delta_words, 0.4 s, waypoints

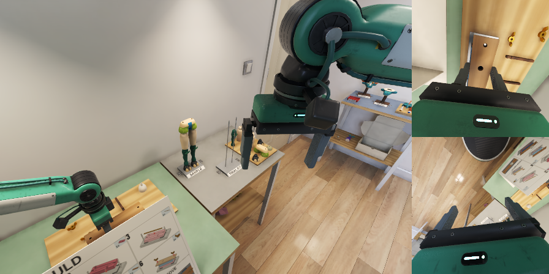R 132 233 261, 0 100 0, -100 0 -2, 110. L -345 632 364, 0 100 0, -69 0 72, 47. Base. Camera 1480, 0 57 82, 100 0 0

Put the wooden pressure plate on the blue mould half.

R right 0 tipaway 0 L down 4 tipaway 0 close 11 B500500500
